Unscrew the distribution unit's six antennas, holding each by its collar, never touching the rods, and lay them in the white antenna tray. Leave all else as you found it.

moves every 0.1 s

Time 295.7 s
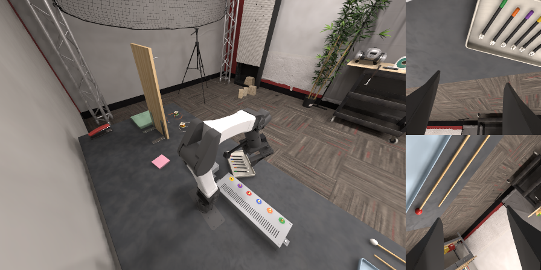C540 R651625243556569545481458588075 L555636362531595505479502598075

hold
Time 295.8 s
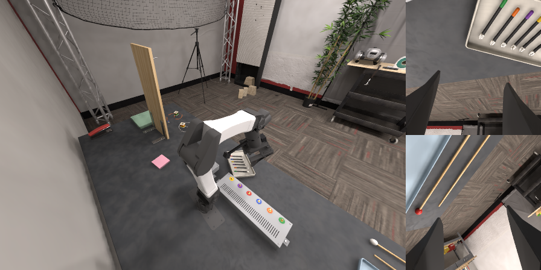C540 R651625243556569545481458588075 L555636362531595505479502598075

done
